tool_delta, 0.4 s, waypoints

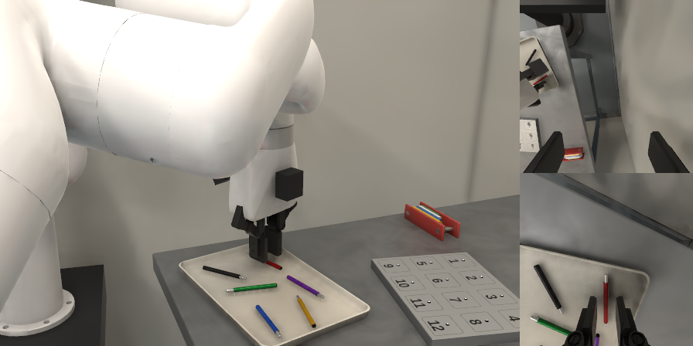R 10 355 747, 0 100 0, 70 0 71, 22. L -22 144 958, 0 100 0, -23 0 97, 89. Camera 395, 0 32 95, 100 -1 0

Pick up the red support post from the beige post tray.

R500500509500500500500 L500500500
